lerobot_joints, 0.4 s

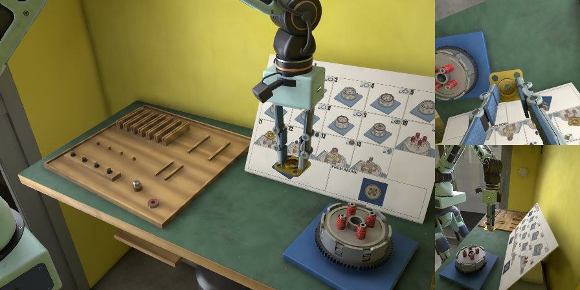R joints 4 41 -22 86 15 55 -39, 558 -197 161, 0 -4 -100, -16 99 -4, 32. Torso joints 400. Base. Camera 8 -545 610, 59 60 -54, 69 -72 -6
{"j1.pos": 4.4, "j2.pos": 40.7, "j3.pos": -22.1, "j4.pos": 86.1, "j5.pos": 14.6, "j6.pos": 55.2, "j7.pos": -38.7, "grip.pos": 23, "t1.pos": 399.5, "forward.pos": 0.0, "left.pos": 0.0, "turn_left.pos": 0.0}

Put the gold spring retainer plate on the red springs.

{"j1.pos": 16.7, "j2.pos": 45.8, "j3.pos": -20.7, "j4.pos": 76.0, "j5.pos": 16.1, "j6.pos": 60.7, "j7.pos": -47.8, "grip.pos": 19, "t1.pos": 399.8, "forward.pos": -0.1, "left.pos": 0.1, "turn_left.pos": 0.0}
